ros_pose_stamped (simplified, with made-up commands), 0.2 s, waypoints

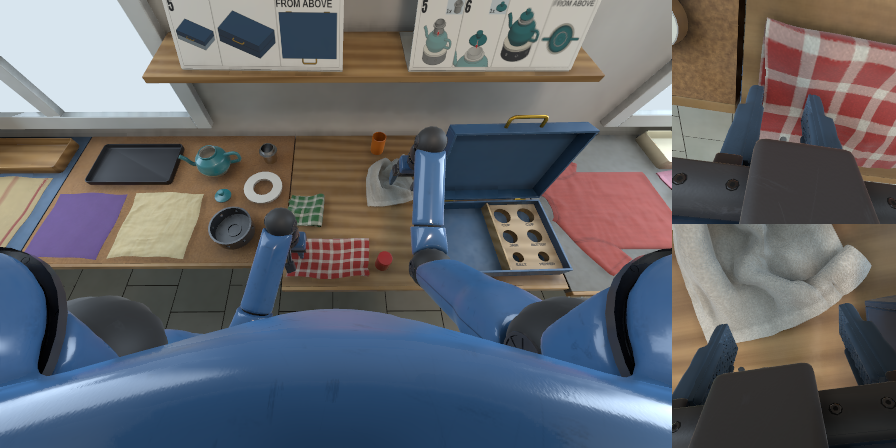R 608 -240 110, 21 0 -98, 0 -100 0, 90. L 368 137 29, 0 0 -100, 0 -100 0, 35. Base. Head 0 63. Camera 93 0 784, 45 0 -89, 0 -100 0
right_pose: {position: {x: 0.6080, y: -0.2398, z: 0.1098}, orientation: {x: -0.994, y: -0.001, z: -0.106, w: 0.002}}
right_gripper: {position: 0.0896}
left_pose: {position: {x: 0.3684, y: 0.1365, z: 0.0295}, orientation: {x: 1.000, y: 0.001, z: 0.001, w: 0.001}}
left_gripper: {position: 0.0352}
base: {forward: 0.0000, left: 0.0000, turn_left: 0.000}
head: {pan: 0.002, tilt: 1.099}

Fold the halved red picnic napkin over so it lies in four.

right_pose: {position: {x: 0.6081, y: -0.2398, z: 0.1098}, orientation: {x: -0.995, y: -0.002, z: -0.105, w: 0.002}}
left_pose: {position: {x: 0.3667, y: 0.1356, z: 0.0212}, orientation: {x: 1.000, y: 0.001, z: -0.003, w: 0.005}}
